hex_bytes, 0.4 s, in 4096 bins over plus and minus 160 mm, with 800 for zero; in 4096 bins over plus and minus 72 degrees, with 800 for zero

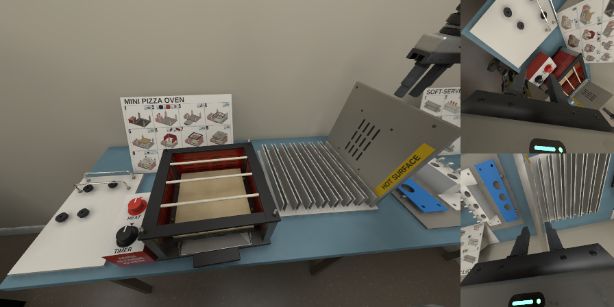R 472 150 410, -1 100 9, -100 0 -7, 32. L -450 210 139, 35 86 36, 65 -50 57, 43. Base. Head -8 42. Camera 1345, 0 67 74, 100 0 0

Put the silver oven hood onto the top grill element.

7F4805A6880F801800B4A8008008008008008009CE800800800800800
